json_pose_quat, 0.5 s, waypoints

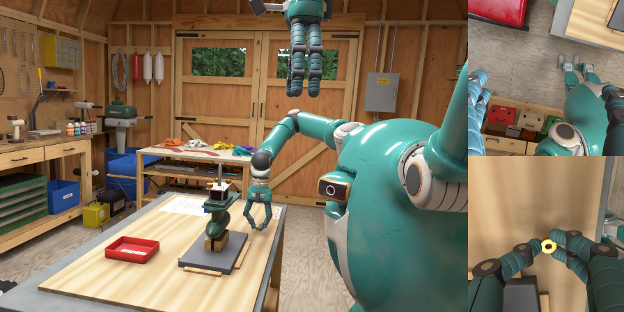R 322 -293 39, 1 1 -100, -98 20 -1, 7, tips 0 -12 145, 12 11 147, -12 13 147. L 305 316 505, 0 0 -100, 0 -100 0, 126, tips 0 75 145, 12 -74 147, -12 -74 147. Base. Camera 384 862 485, 3 -98 -17, -100 -4 5
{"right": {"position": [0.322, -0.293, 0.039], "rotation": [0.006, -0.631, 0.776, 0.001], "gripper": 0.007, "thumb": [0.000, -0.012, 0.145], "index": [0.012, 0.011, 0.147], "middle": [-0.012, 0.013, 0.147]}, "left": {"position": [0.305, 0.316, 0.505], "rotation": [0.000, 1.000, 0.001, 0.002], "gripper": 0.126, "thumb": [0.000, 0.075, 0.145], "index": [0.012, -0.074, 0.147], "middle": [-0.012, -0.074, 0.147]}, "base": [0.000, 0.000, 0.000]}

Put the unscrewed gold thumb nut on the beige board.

{"right": {"position": [0.324, -0.293, 0.028], "rotation": [0.007, -0.631, 0.776, -0.001], "gripper": 0.000, "thumb": [0.000, -0.004, 0.142], "index": [0.012, 0.005, 0.145], "middle": [-0.012, 0.005, 0.144]}}
